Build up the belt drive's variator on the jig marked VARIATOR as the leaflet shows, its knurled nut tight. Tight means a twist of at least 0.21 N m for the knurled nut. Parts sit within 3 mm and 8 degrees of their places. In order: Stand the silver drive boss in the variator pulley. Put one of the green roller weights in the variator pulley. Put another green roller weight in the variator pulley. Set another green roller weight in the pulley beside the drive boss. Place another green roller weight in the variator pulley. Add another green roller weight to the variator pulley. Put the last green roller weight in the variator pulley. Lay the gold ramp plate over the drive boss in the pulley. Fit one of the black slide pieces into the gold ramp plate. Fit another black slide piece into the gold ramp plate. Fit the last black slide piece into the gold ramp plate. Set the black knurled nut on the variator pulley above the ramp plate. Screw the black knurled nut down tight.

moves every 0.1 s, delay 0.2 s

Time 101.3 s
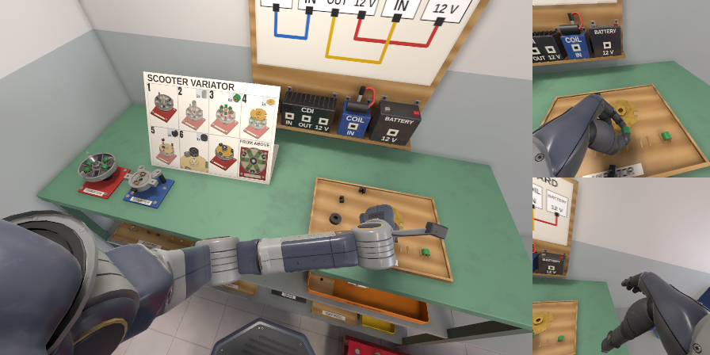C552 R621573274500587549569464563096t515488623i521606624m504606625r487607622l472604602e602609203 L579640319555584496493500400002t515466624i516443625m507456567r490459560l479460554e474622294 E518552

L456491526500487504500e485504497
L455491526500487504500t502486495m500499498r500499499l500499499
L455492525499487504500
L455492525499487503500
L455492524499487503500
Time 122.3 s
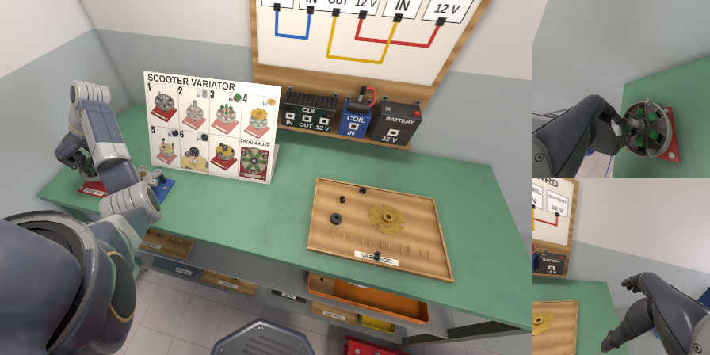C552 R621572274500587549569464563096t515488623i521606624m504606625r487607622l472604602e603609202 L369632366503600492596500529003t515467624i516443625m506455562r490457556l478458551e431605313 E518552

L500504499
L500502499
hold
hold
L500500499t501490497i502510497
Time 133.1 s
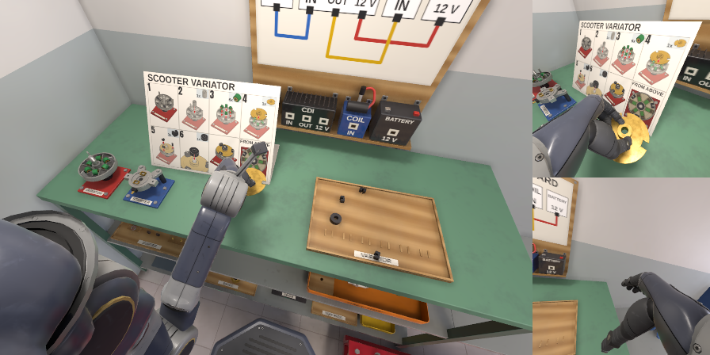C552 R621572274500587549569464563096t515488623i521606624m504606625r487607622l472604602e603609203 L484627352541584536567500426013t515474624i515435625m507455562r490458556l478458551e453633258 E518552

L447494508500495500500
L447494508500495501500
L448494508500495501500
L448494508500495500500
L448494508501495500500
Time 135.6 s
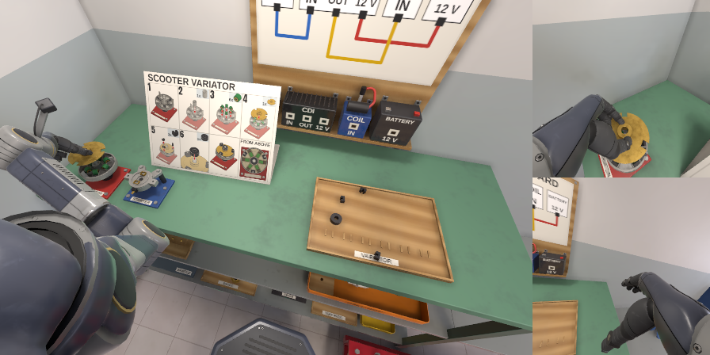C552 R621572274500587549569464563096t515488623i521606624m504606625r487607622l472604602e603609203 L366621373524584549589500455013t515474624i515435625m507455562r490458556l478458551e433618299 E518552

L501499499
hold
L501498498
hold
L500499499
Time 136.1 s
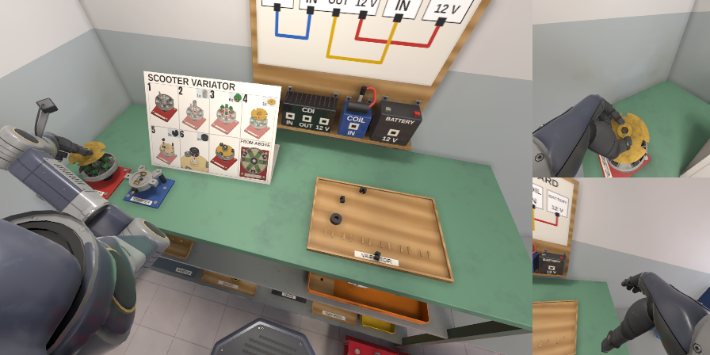C552 R621572274501587549569464563096t515488623i521606624m504606625r487607622l472604602e603609203 L367621373524584549590500455013t515474624i515435625m507455562r490458556l478458551e434619299 E518552

hold
L500501499
L500504498
L500508498
L500510499
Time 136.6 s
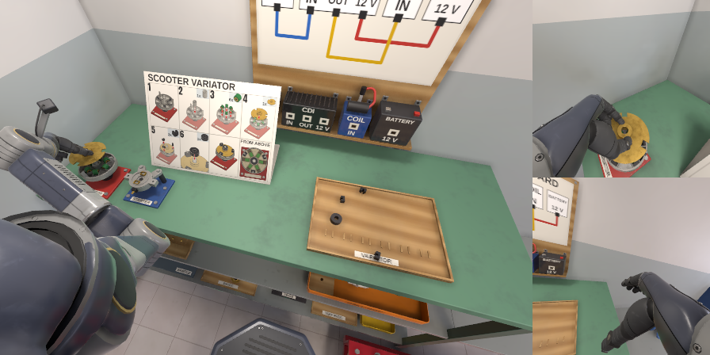C552 R621572274500587549569464563096t515488623i521606624m504606625r487607622l472604602e603609203 L367622372524584549590500455013t515474624i515435625m507455562r490458556l478458551e434619299 E518552

L500511499
L500511499
L500511499
L500510499
L500508498
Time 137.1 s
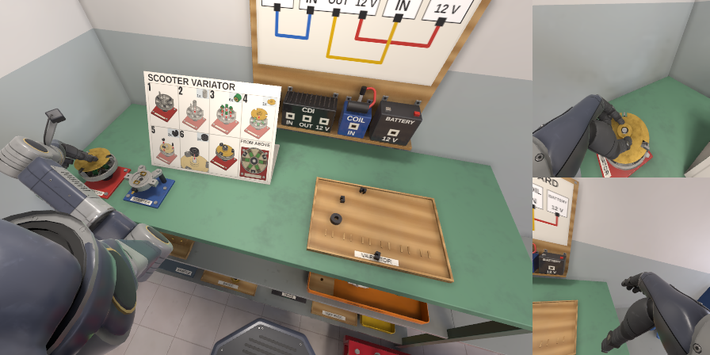C552 R621572274500587549569464563096t515488623i521606624m504606625r487607622l472604602e603609203 L367628372524584549590500455013t515474624i515435625m507455562r490458556l478458551e435621297 E518552

L500505498
hold
L500499499
hold
hold
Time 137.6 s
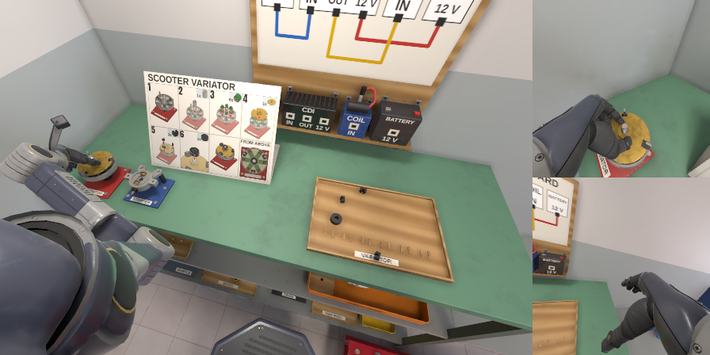C552 R621572274501587549568464563096t515488623i521606624m504606625r487607622l472604602e603609203 L367632372524584549589500455013t515473624i515435625m507455562r490458556l478458551e436622295 E518552

L500499499t500492498i501508498
L500500499t500499500i500501500
Lt500501500i500498500
Lt500503500i500497500
Lt500504500i500497500
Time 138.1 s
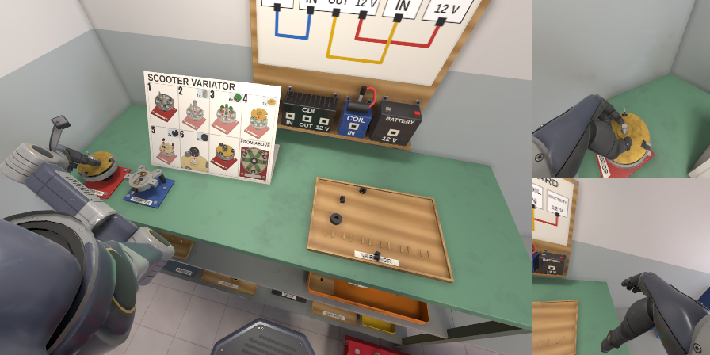C552 R621572274500587549569464563096t515488623i521606624m504606625r487607622l472604602e603609203 L367632372524584549590500455015t515475624i515434626m507455562r490458556l478458551e436622296 E518552

Lt500505500i500494500m500501503r500501502l500501501
Lt500503500m500501507r500503503l501503503
Lm499501509r500501506l500501504
L500499499t500495500i500505500m499500509r500501508l501502508
L500495499i501506499m500500505l500501506
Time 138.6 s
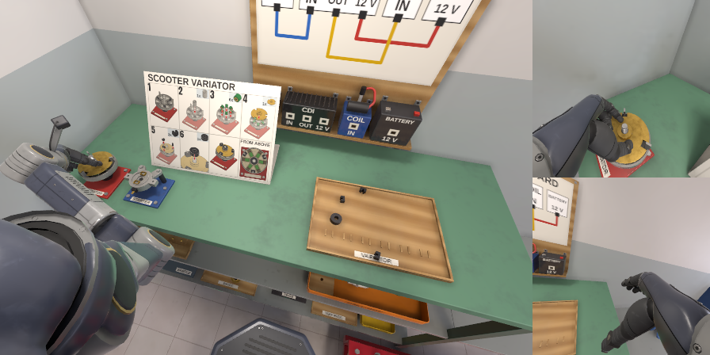C552 R621572274500587549569464563096t515488623i521606624m504606625r487607622l472604602e603609203 L367632372524584549590500455023t515480624i515427626m507457567r490460558l478460553e436622296 E518552

L501489499500501500500t500497500i500504500r500500504
L509480499499503501500t500496499i500505499l500500501
L519473500497505502500t501491498i501510498m500500498r500499498l501499498
L534477501495508503500t500498500i500503500m499500500r500499500l501500500
L546485501494510504500t500502501i500497501m499500501r500500501
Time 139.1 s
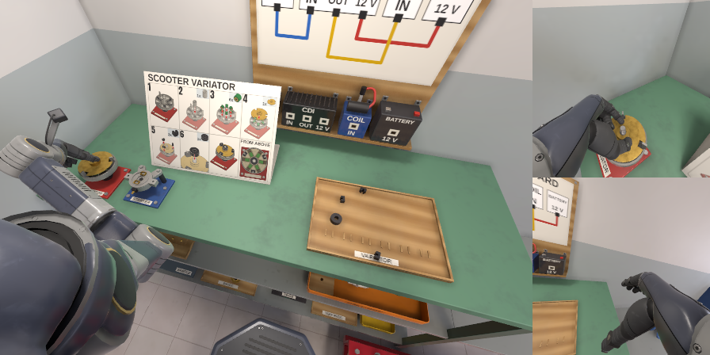C552 R621572274501587549568464563096t515488623i521606624m504606625r487607622l472604602e603609203 L370626372525585547588500453014t515474624i515434625m507457574r490460566l478461559e436621297 E518552

L551492500494510504500i499494501m500500502
L552495499494510504500
L552496499495510504500
L552497498495511504500
L552499497494511504500
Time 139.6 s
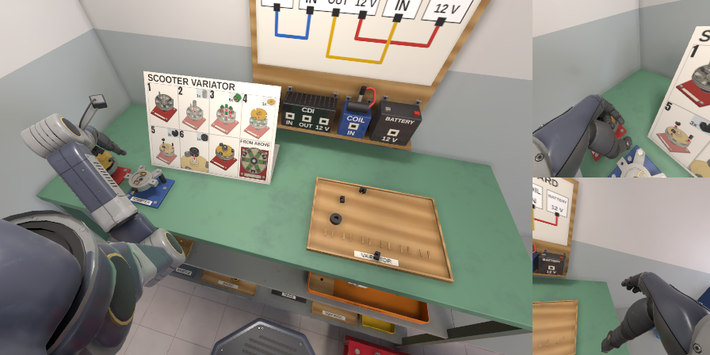C552 R621572274500587549569464563096t515488623i521606624m504606625r487607622l472604602e603609203 L396619372525591533578501438014t515474624i515433625m506457574r490460566l479461559e442623295 E518552

L552499497495510505500
L552500496495510505500
L551500495495510505500
L551501494496510505500
L551501493496511505500
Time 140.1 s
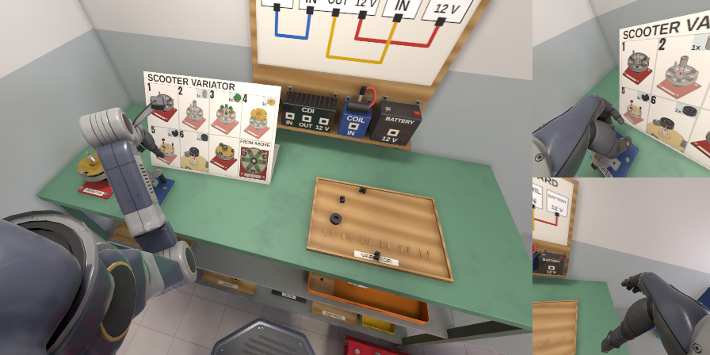C552 R621572274500587549569464563096t515488623i521606624m504606625r487607622l472604602e603609203 L425619371521596519565501424014t515474624i515432625m506457574r490460566l479461559e449626291 E518552

L551502491496511505500
L551502490496510506500
L551502489496510506500
L550502488497510506500
L550503487497510506500
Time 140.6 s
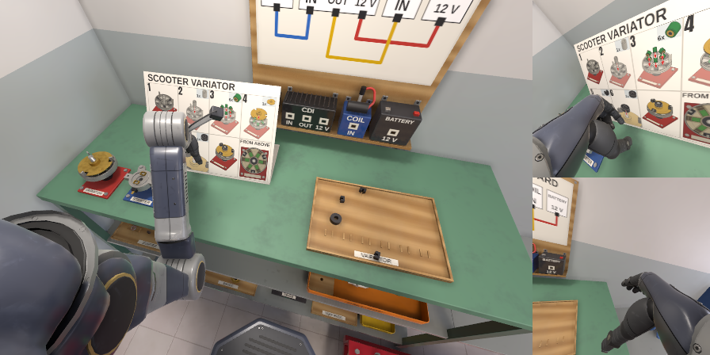C552 R621572274500587549569464563096t515488623i521606624m504606625r487607622l472604602e603609203 L453620366512599509548502412014t515474624i515432625m506457574r490460566l479461559e455628287 E518552

L550503486497510506500
L549503485497510506500
L549504483498510506500e507498504
L549504482498510507500
L548504481498510507500
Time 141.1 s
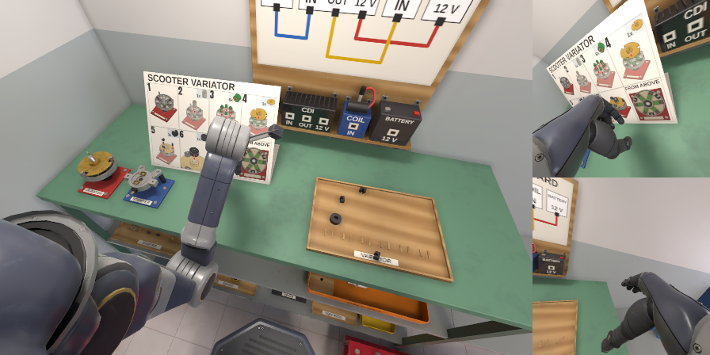C552 R621572274500587549569464563096t515488623i521606624m504606625r487607622l472604602e603609203 L481622358501600502530502405014t515474624i515432625m506457574r490460566l479461559e460628286 E518552

L548504480499510506500
L547505479499510506500
L547505478499510507500
L546505477499510507500
L545505475500510506500
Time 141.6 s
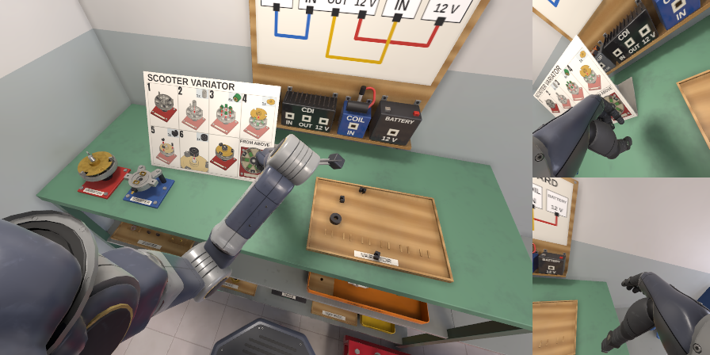C552 R621572274500587549569464563096t515488623i521606624m504606625r487607622l472604602e603609203 L508625347487599501511502401014t515474624i515432625m506457574r490460566l479461559e467626289 E518552

L545506474500510506500
L545506473500510506500
L544506473501510506500
L543506472501510507500
L543506471501510507500
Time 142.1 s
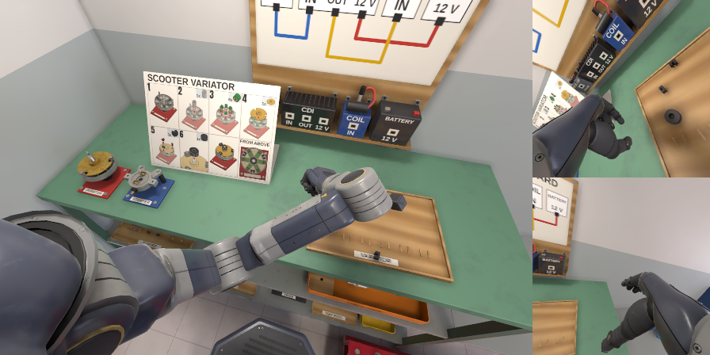C552 R621572274500587549569464563096t515488623i521606624m504606625r487607622l472604602e602609203 L534628333474596505491503400014t515474624i515432625m506457574r490460566l479461559e479622291 E518552

L543507470501510506500
L542507470501510506500
L541508469502510506500
L540509468502510505500
L538509469502510505500
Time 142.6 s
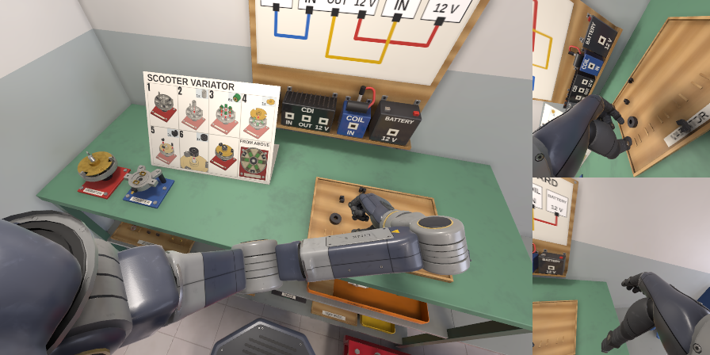C552 R621572274500587549569464563096t515488623i521606624m504606625r487607622l472604602e602609203 L558632318462592513472503404014t515474624i515432625m506457574r490460566l479461559e495614288 E518552

L534510472503509505500
L524510479502507503500
L513509488501505502500
L504505495
hold
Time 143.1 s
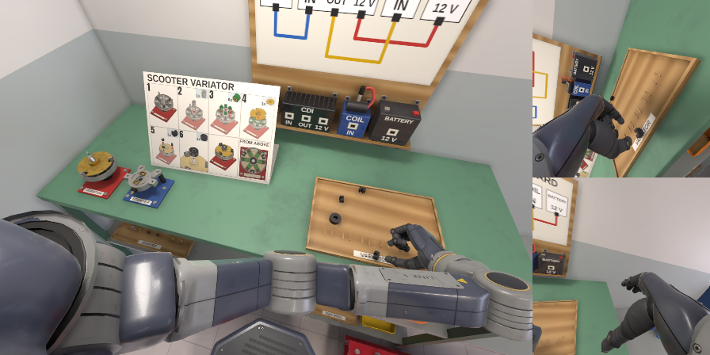C552 R621572274500587549569464563096t515488623i521606624m504606625r487607622l472604602e602609203 L575638304456587524457503410014t515474624i515432625m506457574r490460566l479461559e509605279 E518552

hold
hold
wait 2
L498500500
hold
L498499500
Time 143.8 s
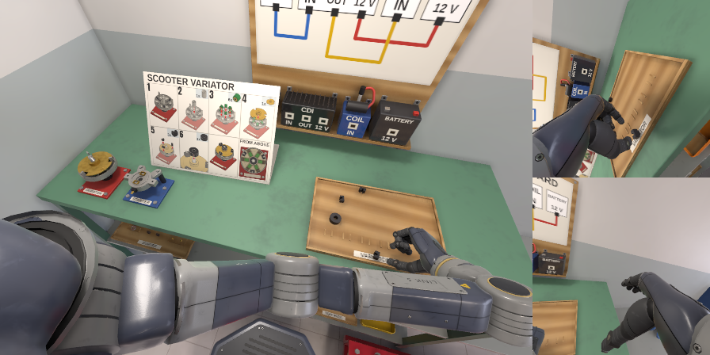C552 R621572274500587549569464563096t515488623i521606624m504606625r487607622l472604602e602609203 L576639303456587525456503410014t515474624i515432625m506457574r490460566l479461559e510604278 E518552

hold
hold
L495506501
L492512504
L490516505
L490516505500501500500
